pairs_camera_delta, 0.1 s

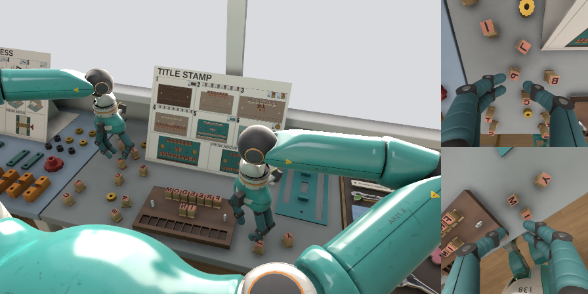R 64 179 686, -1 78 62, 66 47 -58, 28, tips 0 -23 146, 12 22 147, -12 22 147. L -312 19 910, -2 78 63, 95 21 -24, 28, tips 0 23 145, 12 -22 147, -12 -22 147. Base. Camera 1451, 1 -78 -63

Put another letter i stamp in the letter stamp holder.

R: position x=+24 y=+22 z=-2 rotation rx=-0.3 ry=-6.9 rz=-5.8 thumb thumb_x=+0 thumb_y=+0 thumb_z=+0 index index_x=+0 index_y=+0 index_z=+0 middle middle_x=+0 middle_y=+0 middle_z=+0 | L: position x=+0 y=+0 z=+0 rotation rx=+0.0 ry=+0.0 rz=+0.0 grip=+1 thumb thumb_x=+0 thumb_y=+0 thumb_z=+0 index index_x=+0 index_y=+0 index_z=+0 middle middle_x=+0 middle_y=-1 middle_z=+0 | base forward=+0 left=+0 turn_left=+0.0
